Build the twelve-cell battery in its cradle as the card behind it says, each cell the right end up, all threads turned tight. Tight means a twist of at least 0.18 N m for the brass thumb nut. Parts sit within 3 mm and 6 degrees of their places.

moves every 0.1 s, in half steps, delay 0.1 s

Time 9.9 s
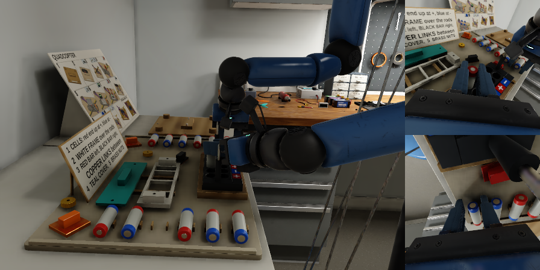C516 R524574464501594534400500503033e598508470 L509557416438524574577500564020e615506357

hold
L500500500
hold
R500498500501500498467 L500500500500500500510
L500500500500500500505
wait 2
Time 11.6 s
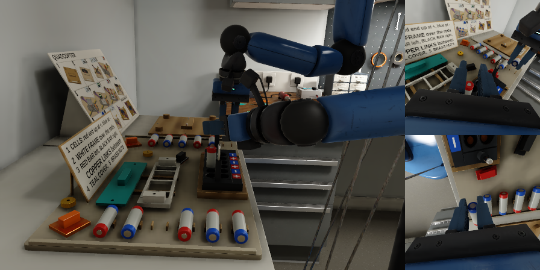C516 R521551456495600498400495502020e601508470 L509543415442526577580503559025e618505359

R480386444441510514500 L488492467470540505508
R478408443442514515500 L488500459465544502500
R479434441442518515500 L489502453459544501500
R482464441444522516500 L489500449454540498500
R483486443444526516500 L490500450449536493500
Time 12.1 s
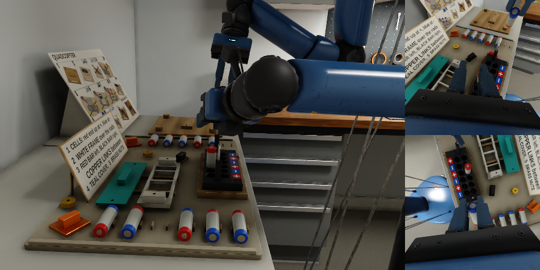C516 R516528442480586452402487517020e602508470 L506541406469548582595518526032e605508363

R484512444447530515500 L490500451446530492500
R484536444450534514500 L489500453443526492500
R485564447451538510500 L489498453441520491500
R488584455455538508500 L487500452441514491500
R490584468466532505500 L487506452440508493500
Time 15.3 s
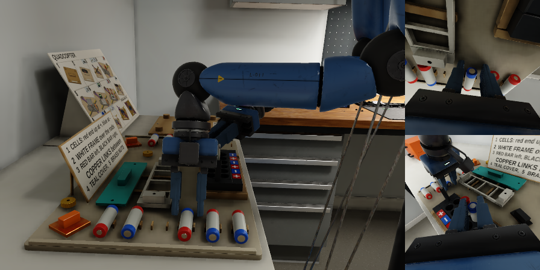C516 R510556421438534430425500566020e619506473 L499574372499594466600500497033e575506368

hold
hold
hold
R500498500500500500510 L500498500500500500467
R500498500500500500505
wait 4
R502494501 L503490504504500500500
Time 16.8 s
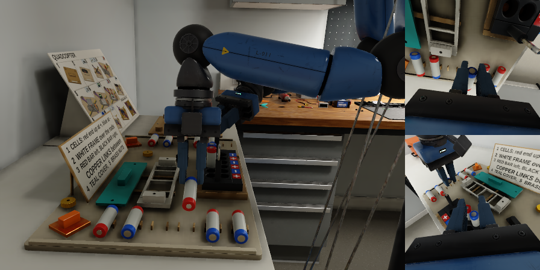C516 R510546422442538428422497562025e621505472 L500557379500599487600500497020e577507367

R493462539535464498508 L523394580561496501500
R490484549543462496500 L523416585562496499500
R489496555548462491500 L524436583562494499500
R488500557551464489500 L521446575563492497500
R489500555554470488500 L517460561562488499500
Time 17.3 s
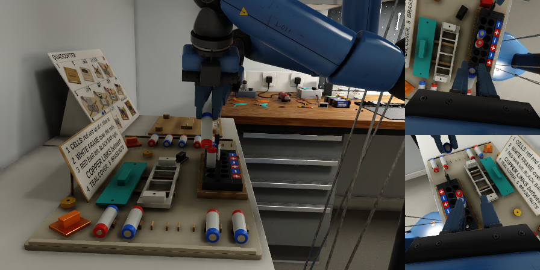C516 R507539435468567433406484529033e608508469 L507534401499591542600501502020e581507364

R492500554557474487500 L514476546559484500500
R492502554558478485500 L510502528559482504500
R490504553558484485500 L505536512559480509500
R490518553559490486500 L501564503553480510500
R490542553561494487500 L500578500544480510500
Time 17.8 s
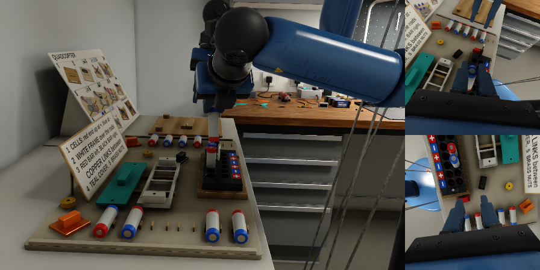C516 R504540452490597479400490500033e586508469 L509537410484551585598500518020e598508362

R491570552561500487500 L500570500532482508500
R491594547558506488500 L500548500520488506500
R492594541551508493500 L500526500510494503500
R495580531540506496500
R497554519526504498500
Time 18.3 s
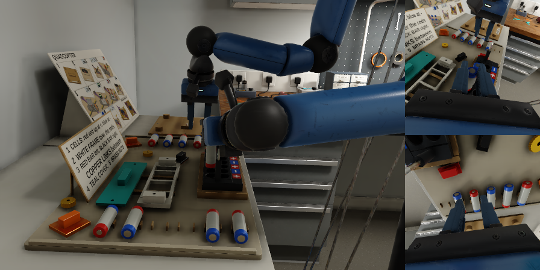C516 R502561463500597526400499502033e581507466 L509548410474534590596500528020e602508362

R500528509513504498500
R501510503504502500500
hold
hold
R500500500
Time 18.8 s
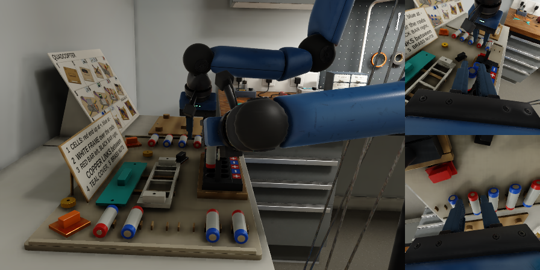C516 R502566465501594534400500504033e579506465 L509548410474534590596500528020e602508362

hold
hold
R498506499 L501504498
R498514499500498500500 L503510499
R498524499 L502516501
R498530499 L500522500
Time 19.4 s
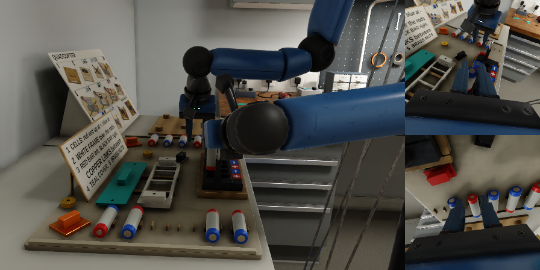C516 R502569465501594534400500503033e578506465 L510550410474534590596500528020e602508362

R501526498 L500526500
R501516498 L500526500
R500508500 L500518500
L500510500
L500504500
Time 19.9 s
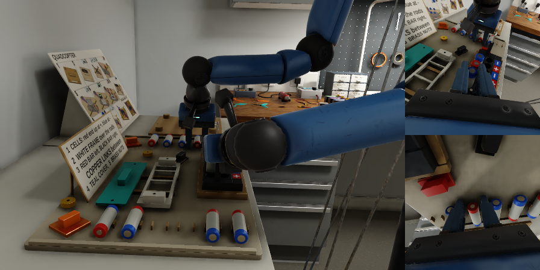C516 R501574465501594534400500503033e577506464 L510556410474534590596500528020e600508362

hold
hold
R500498500500500500467 L500500500500500500510
L500500500500500500505
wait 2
R500500500
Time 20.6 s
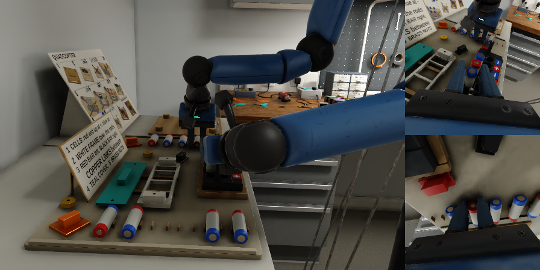C516 R502574465501594534400500503020e577506464 L509556410474534590596500528030e599508362

hold
hold
hold
R502490496496500498500 L500492500
R503474490489500499500 L500480500
R505442478478500499500 L502460501496502500500
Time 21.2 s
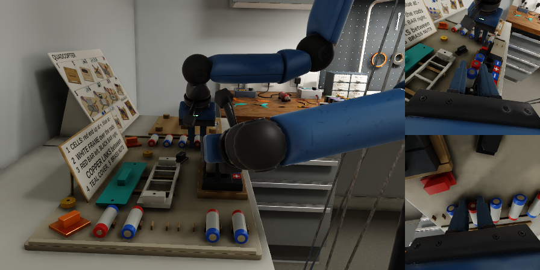C516 R502571464501595531400501503020e578506465 L509554410474534590596500528025e600508362

R510404460464502499500 L502436501488506498500
R514382444454502501500 L500432500476512494500
R518380428444502504500 L499444497465520493500
R520394420438504506500 L492464489455522492508
R520414415437504503500 L480488478448522491500
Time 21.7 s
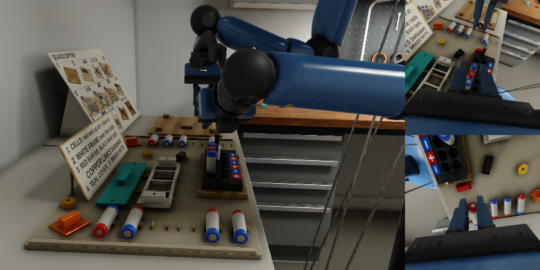C516 R505545450499600491400499505020e581507467 L509540409486554583599501516025e599508362

R519434417438506501500 L465506463444522491500
R517446425438510501500 L453514448441520491500
R515460438440512502500 L443518436439516495500
R511474454441514505500 L436522425440512498500
R507500470440518507500 L432528419439508499500
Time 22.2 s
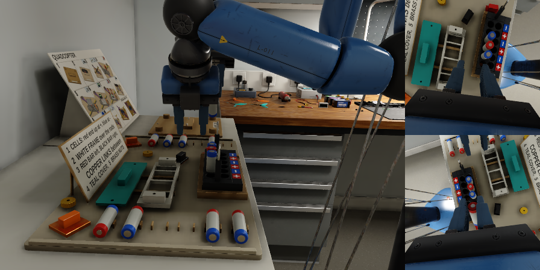C516 R510529429492576435401501514020e591508469 L495544393503593538600497498033e572506364

R505536487442522510500 L432540419438506501500
R502562496448522513500 L436560425440504502500
R500578500456522515500 L444582434443502506500
R500570500468518513500 L456584447452502509500
R502548501480512508500 L470570463465502506500
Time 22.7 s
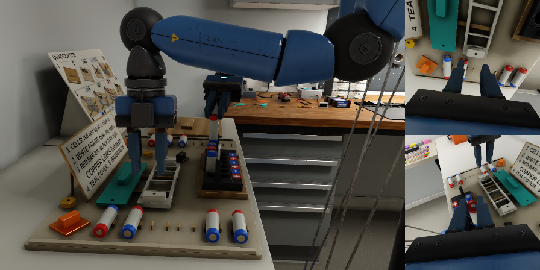C516 R511543427472540413405501531020e605508469 L480559376502599489600498497033e559501368

R502526501 L482546479479500505500
R501510498497502501500 L494522490491500504500
R501500498 L500508496
hold
hold
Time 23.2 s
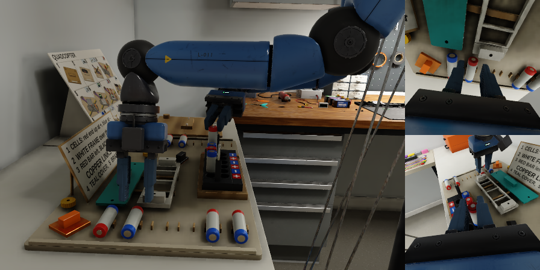C516 R511548427468534412406501534020e606508468 L476567371499597475600500497033e555499370

hold
hold
R499504502 L502506501
R497510501502498501500 L502514501
R498518499 L502524501
R500524500 L500530500
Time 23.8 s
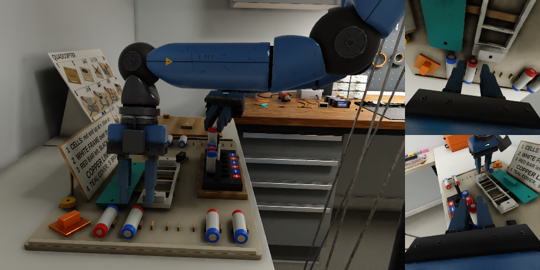C516 R510549427468534412406500534020e605508468 L477568372499597476600500497033e555499370

R500528500 L500524500
R500526500 L500516500
R500520500 L500508500500500500500
R502512501
hold
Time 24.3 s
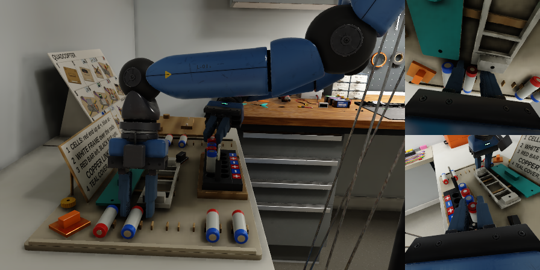C516 R510556427469534411406500533020e603508469 L477574372499597476600500497033e554498370

hold
hold
R500502500500500500510 L500498500500500500467
R500502500500500500505
hold
hold
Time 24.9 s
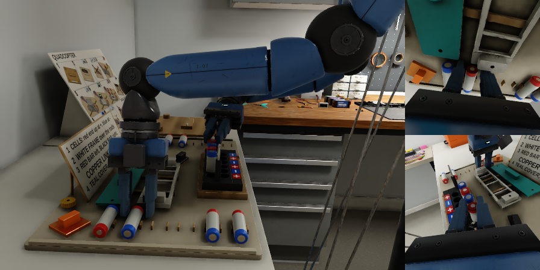C516 R510556427469534411406500533022e603508469 L477574371499597476600500497033e554498370

hold
hold
hold
hold
R500492500 L503492504504500500500
R500480500 L505480507510498498500
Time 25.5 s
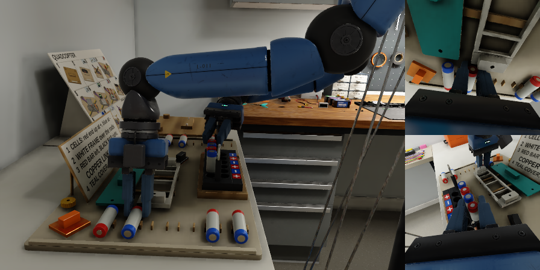C516 R510556427469534412406500533025e603508469 L477574372499597476600500497020e554499370

R503460504505498498500 L512456511520498497500
R502438508511492497500 L522428518534496495500
R501436516522486493500 L531404528548494496500
R502450526532478490500 L538386536556492498500
R503472538541474488508 L541390542559490500500
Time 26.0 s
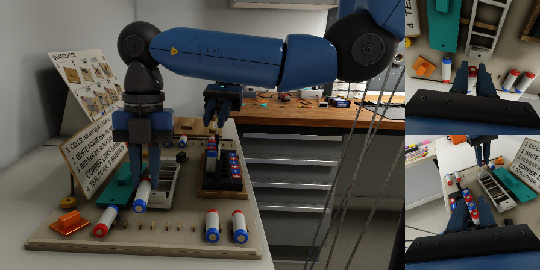C516 R511545429475543414404500528025e604508469 L481559376502600501600498500020e560502366

R502496547548472487500 L542410545561488501500
R503510549554474488500 L544438546562486503500
R502514551558478490500 L545466547560484507500
R504514552558482492500 L546484545560482511500
R505512550559484500500 L546494545559480513500
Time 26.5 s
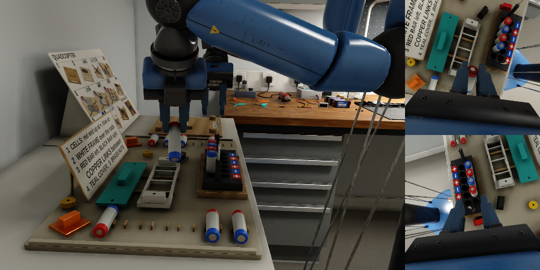C516 R511543442499580440400503506033e591508470 L493538388494584554599499511020e574506361

R505514550560490502500 L545498544556476514500
R506516553562494503500 L545500544555474516500
R504530552562498503500 L539508541551476516500
R503550549563502501500 L532522533545476513500
R503566545556504500500 L524538524536480510500
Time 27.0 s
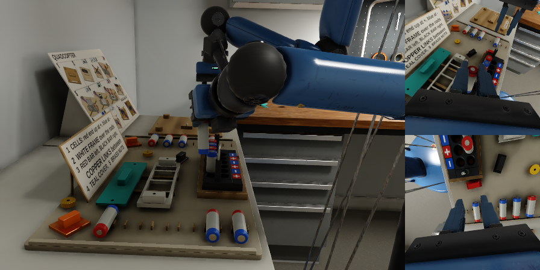C516 R513550457502600499400502499033e589508468 L506538401467539586594502535020e605508364

R502578535549506501500 L515552515523486508500
R502570526538506502500 L509550509512492504500
R501544516521502502500 L504532502
R501522507511500501500 L500514500
R501508503
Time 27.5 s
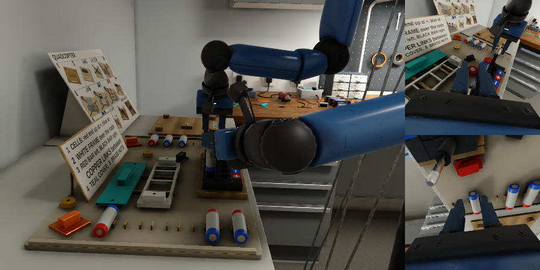C516 R513566465502594533400500503033e589508467 L509549404457524587590500544020e608507364

hold
hold
hold
hold
R499506497 L501504498
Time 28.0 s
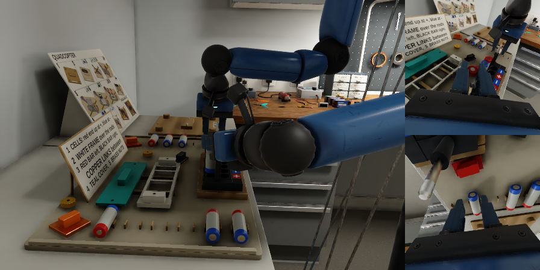C516 R513567465501594535400500503033e589508467 L509549404458525587590500544020e608507364

R497514496 L504510497
R498522499 L503518499
R498528499 L500524500
R500524500 L500526500
R500516500497500501500 L500526500
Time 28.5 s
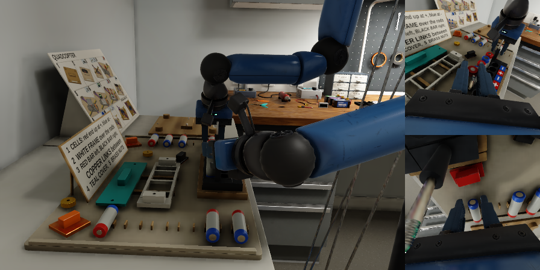C516 R513573465501594535400500503033e588508467 L509555404458524587590500544020e606508364

R500508500 L500520500
R500502500500500500500 L500512500
hold
hold
hold
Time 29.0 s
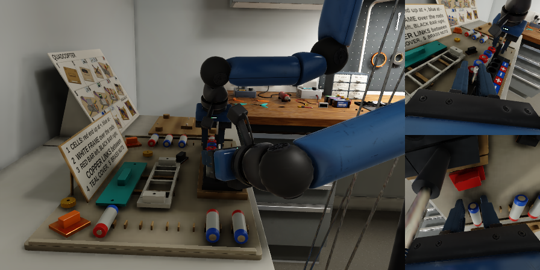C516 R513574465501594534400500503033e588508467 L509558404458524587590500544020e604508364

R500500500500500500467 L500502500500498500510
L500502500500498500505
hold
hold
L500500500
hold
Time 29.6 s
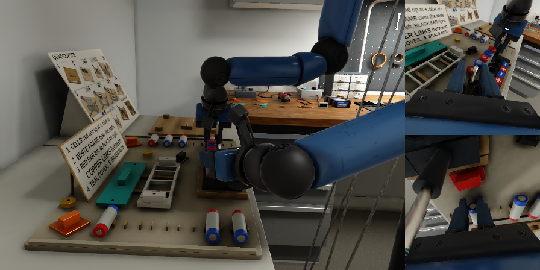C516 R513574465501594534400500503020e588508467 L509558404457524587590500545029e605508364

R498496499 L502496501
R499486493494500499500 L500486500
R499468486485500499500 L500472500
R499442472470502500500 L500448500497502501500
R499414459459504501500 L503430499497504501500
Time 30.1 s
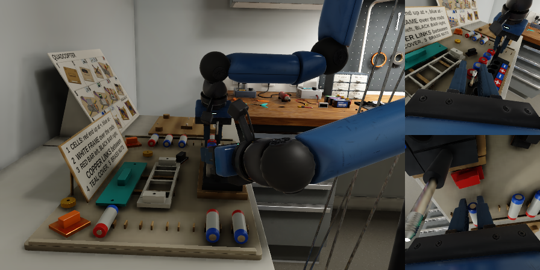C516 R512570463502596529400501503020e588508467 L509555404457525587590500545025e606508364

R498392444448504504500 L505434496492510498500
R494380434441504509500 L504450488485516494500
R494378426438508510500 L506472480473526490500
R494386426439510508500 L508490472465534488508
R493408435440512507500 L511500467459536487500
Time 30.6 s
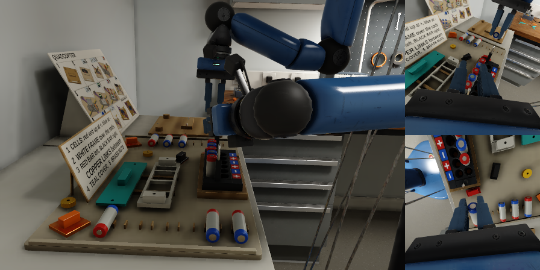C516 R512541447495598479400497508020e590508469 L510540401470538588595501532025e606508364

R495432445441514505500 L513502462452536488500
R498462461443518506500 L514500460447532492500
R499484477445522509500 L515498463447528497500
R501500489448526513500 L517498464444524502500
R502512496450528517500 L515500463442518508500
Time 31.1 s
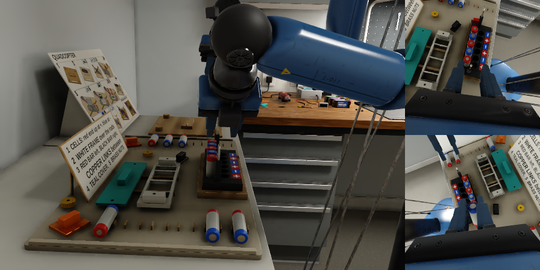C516 R510526434480569430404499527020e601508469 L514540390500578562600501500033e592508362

R503536499454528519500 L516502461441512509500
R500560500459526517500 L516506461440506507500
R500580500471520512500 L514526460439500504500
R500586500485514508500 L512550461439496504500
R500566500494508503500 L511578463441494500500
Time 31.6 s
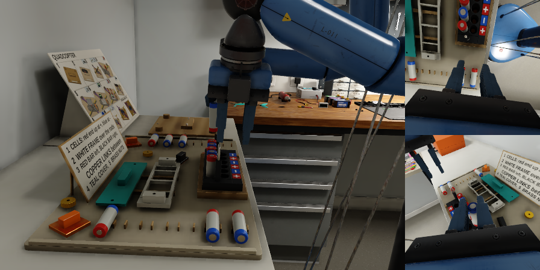C516 R511540434455536418412500548020e615507466 L518544379497600509600503492033e596508361

R500540500 L511594467444492500500
R500518500 L510586473454492501500
L508566481466494500500
L504538488482498500500
L502516496493500501500
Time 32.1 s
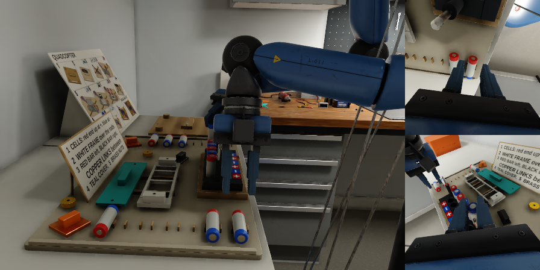C516 R510548434453534419414500550020e614507466 L521566372499594467600500497033e595508361

L501504498
hold
hold
hold
R500504500 L500506500
